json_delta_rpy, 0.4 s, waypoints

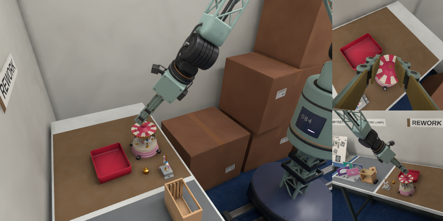R 919 -180 190, 42 -41 -81, -70 -72 1, 42. Camera 1135 501 668, -35 -76 -54, -91 42 0

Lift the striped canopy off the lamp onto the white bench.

{"arm": {"position": {"x": -4.9, "y": -13.8, "z": -9.0}, "rotation": {"roll": -1.8, "pitch": -2.6, "yaw": -1.2}}}
